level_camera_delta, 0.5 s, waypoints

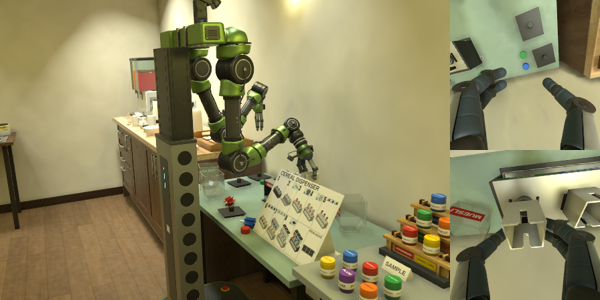R 370 540 1829, 24 96 10, -41 1 91, 52, tips 0 -35 145, 12 35 146, -12 35 147. L 181 403 2401, 0 100 0, -10 0 100, 59, tips 0 38 145, 12 -38 146, -12 -38 147. Base. Camera 1494, -1 22 98, 100 4 0

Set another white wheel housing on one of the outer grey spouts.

R499511500500500501485t500522495i500482496m500482496 L500500499500500500501t500500500i500500500m500500500 B500500500
